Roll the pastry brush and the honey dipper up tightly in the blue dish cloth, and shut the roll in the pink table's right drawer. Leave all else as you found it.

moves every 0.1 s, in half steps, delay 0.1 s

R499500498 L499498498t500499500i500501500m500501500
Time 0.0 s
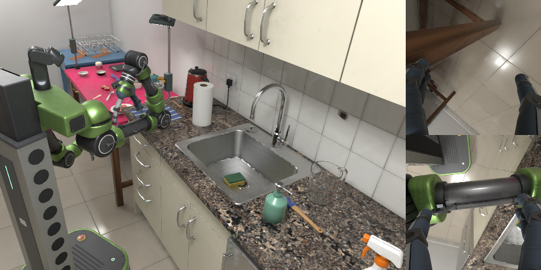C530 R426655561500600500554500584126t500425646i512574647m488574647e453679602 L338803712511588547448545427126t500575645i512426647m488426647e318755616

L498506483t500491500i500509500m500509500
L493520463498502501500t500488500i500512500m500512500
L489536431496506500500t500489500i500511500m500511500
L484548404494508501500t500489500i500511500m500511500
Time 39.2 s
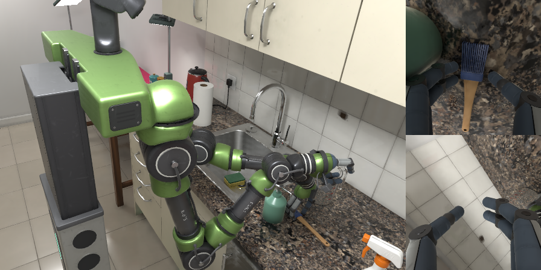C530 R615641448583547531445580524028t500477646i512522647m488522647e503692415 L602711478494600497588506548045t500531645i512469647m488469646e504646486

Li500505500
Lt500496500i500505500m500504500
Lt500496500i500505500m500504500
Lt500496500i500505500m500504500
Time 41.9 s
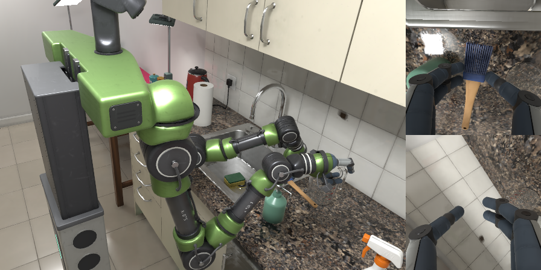C530 R615641448583547531445580524028t500477646i512522647m488522647e503692415 L591685503496600497588504548032t500526645i512478646m488477646e498658497

L398480601510492476500
L395484600511492474500
L394486599511492474500
L392488593510492476500
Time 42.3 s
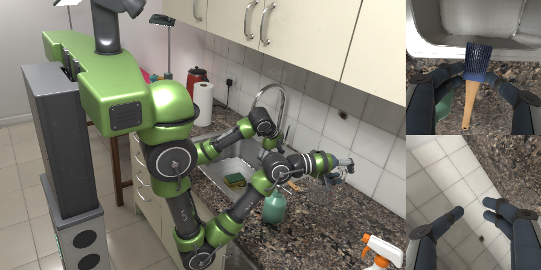C530 R615641448583547531445580524028t500477646i512522647m488522647e503692415 L576682520510599502585490552032t500526645i512478646m488477646e484672504

L386492583507494485500
L379498571506496490500
L374500562
L376504552
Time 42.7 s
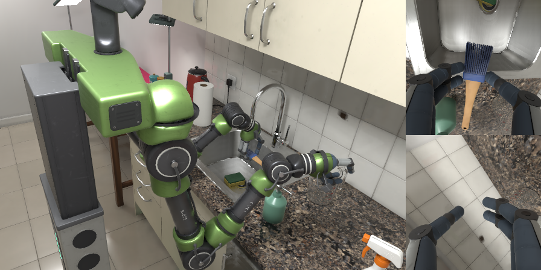C530 R615641448583547531445580524028t500477646i512522647m488522647e503692415 L558681533519598507582480553032t500526645i512478646m488477646e468683508

L395502541500500500500
L421502530
L451500518
hold
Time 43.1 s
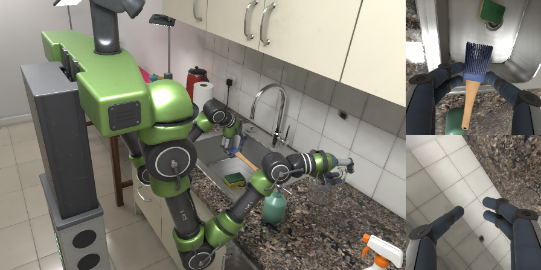C530 R615641448583547531445580524028t500477646i512522647m488522647e503692415 L542682540520598507582479553032t500526645i512478646m488477646e456688510

hold
hold
hold
B500502500
Lt500493499m500506498 B500506500
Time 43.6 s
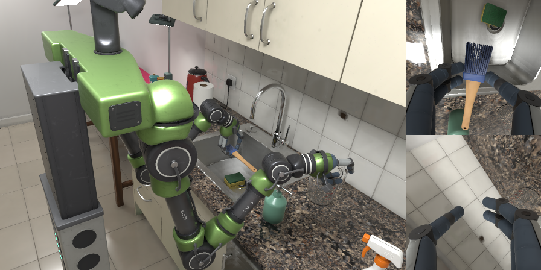C530 R615641448583547531445580524028t500477646i512522647m488522647e503692415 L541682541519598507582480553032t500526645i512478646m488477646e454689510

B499512500
B499518500
B499524500
B499530500
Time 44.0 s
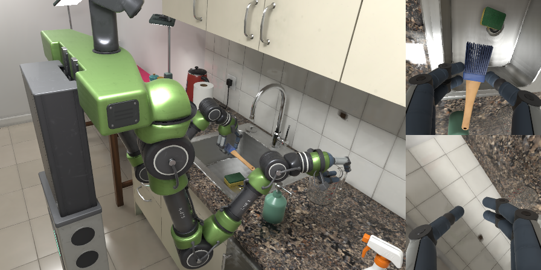C530 R612641451583547531445580525028t500477646i512522647m488522647e501692419 L538682544519598507582480553032t500527645i512478646m488477646e451689513

B498536500
B498541500
B498546500
B498550500
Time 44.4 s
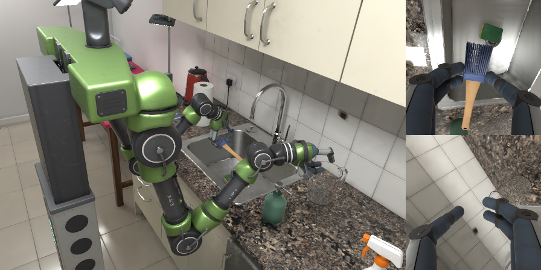C530 R603641464583547531445580525028t500477646i512522647m488522647e492692431 L529682556519598507582480553032t500527645i512478646m488477646e442689526

B497555500
L496500502 B497559501
B497563501
B497566500
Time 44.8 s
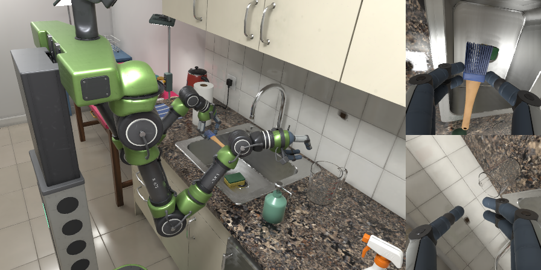C530 R590641483583547531445580524028t500477646i512522647m488522647e478692450 L516682575519598507582480554032t500527645i512478646m488477646e429689545

B497568500
B497570500
B497572500
B497574500
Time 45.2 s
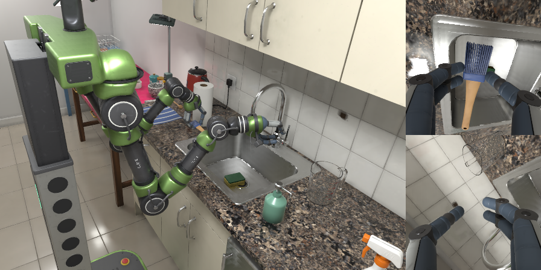C530 R573641507583547531445580524028t500477646i512522647m488522647e461692474 L498682600519598507582480554032t500527645i512478646m488477646e412689568

B496574500
B496574500
B496574501
B497573501
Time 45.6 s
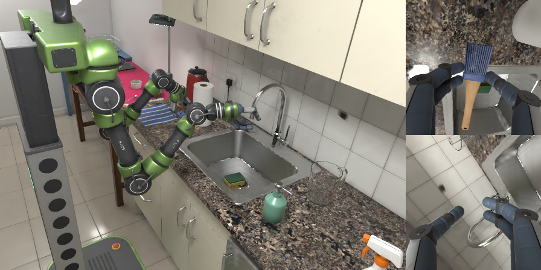C530 R554641533583547531445580524028t500477646i512522647m488522647e443692500 L480682626519598507582480554032t500527645i512478646m488477646e393689594

B497571500
B497569500
B497566500
B497563500
